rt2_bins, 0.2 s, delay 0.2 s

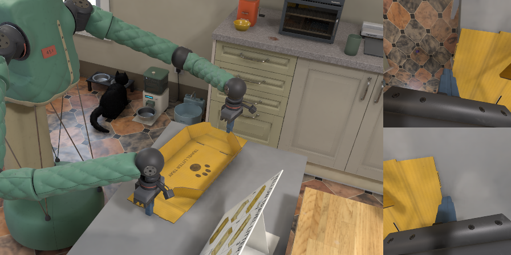R 832 -403 12, 0 0 -100, -6 -100 0, 0. L 900 170 10, -1 0 -100, -18 -98 0, 0. Camera 1305 -1240 1010, -31 76 -57, 91 42 6

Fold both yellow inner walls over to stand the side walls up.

0 127 129 129 126 101 127 255 127 129 129 123 102 129 255
